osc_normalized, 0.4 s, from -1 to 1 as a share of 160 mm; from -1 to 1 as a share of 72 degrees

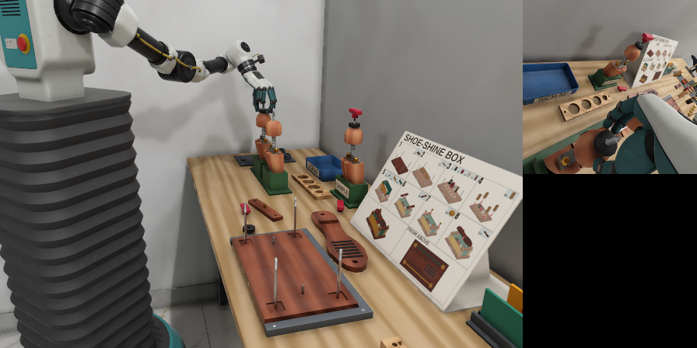R 605 -282 256, 0 0 -100, -16 -99 0, 41, tips 14 19 125, 24 75 125, 6 75 125, -10 41 62, -22 40 55. Base. Camera -699 -1090 536, 80 50 -33, 53 -85 -1

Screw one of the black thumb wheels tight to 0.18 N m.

[-0.005, -0.001, 0.006, 0.010, -0.001, 0.483, 0.15, 0.000, 0.000, 0.000, 0.000, 0.000, 0.000, 0.000, 0.000, 0.000, 0.000, 0.000, 0.007, 0.000, -0.003, 0.013, 0.000, 0.000, 0.000]
